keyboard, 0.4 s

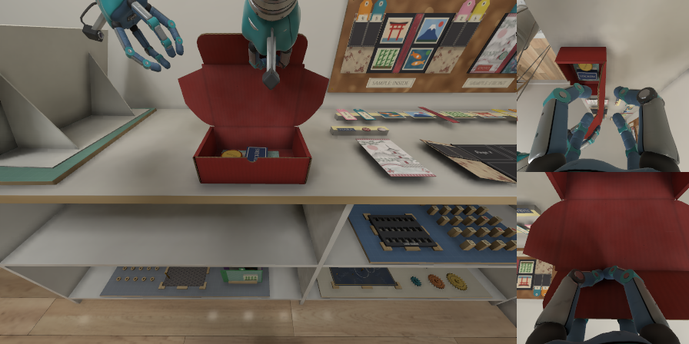R 20 31 399, 2 55 84, -70 -59 40, 2, tips 0 -7 122, 9 0 123, 0 9 123, -9 0 123. L -189 32 426, 57 82 -1, -57 41 71, 46, tips 0 30 123, 30 0 123, 0 -30 123, -30 0 123. Base. Head 0 38. Camera 1057, 0 62 79, 100 0 0

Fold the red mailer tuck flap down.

R> f5 s7 i16 x2
